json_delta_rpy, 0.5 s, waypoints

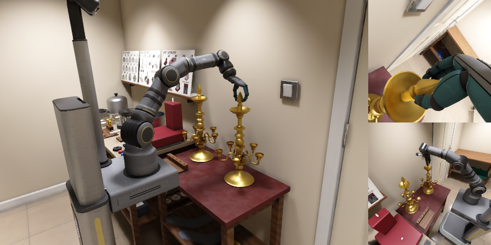R 575 -37 436, 0 0 -100, 16 -99 0, 26, tips 12 19 104, 20 57 105, 5 58 105. Base. Camera -271 -860 704, 51 80 -31, 83 -55 -6

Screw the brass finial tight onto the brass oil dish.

{"arm": {"position": {"x": -0.5, "y": -0.6, "z": -0.4}, "rotation": {"roll": 0.0, "pitch": 0.0, "yaw": 47.6}, "grip": 0.42, "thumb": {"thumb_x": -0.7, "thumb_y": -3.0, "thumb_z": -0.4}, "index": {"index_x": 0.0, "index_y": 3.5, "index_z": 0.0}, "middle": {"middle_x": 0.0, "middle_y": 5.2, "middle_z": 0.0}}, "base": {"forward": 0.0, "left": -0.3, "turn_left": 0.0}}
